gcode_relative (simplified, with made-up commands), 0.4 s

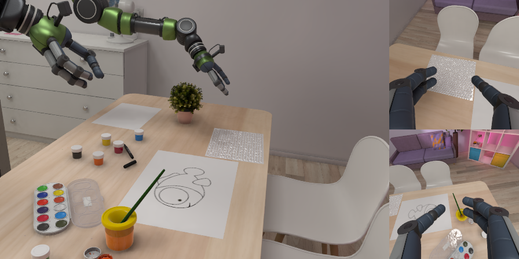R 550 -303 383, 78 -7 -62, -8 -100 0, 32, tips 0 -25 145, 12 24 147, -12 24 147. L 759 259 239, 64 19 -75, 19 -98 -9, 65, tips 0 42 145, 12 -40 147, -12 -40 147. Camera 909 -950 569, -19 91 -38, 97 23 6

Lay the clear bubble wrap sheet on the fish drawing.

T1 G91 G1 X0.0 Y0.0 Z-36.3
T2 G91 G1 X-0.1 Y-0.1 Z-36.1 A0.0 B0.0 C0.0 S64.8
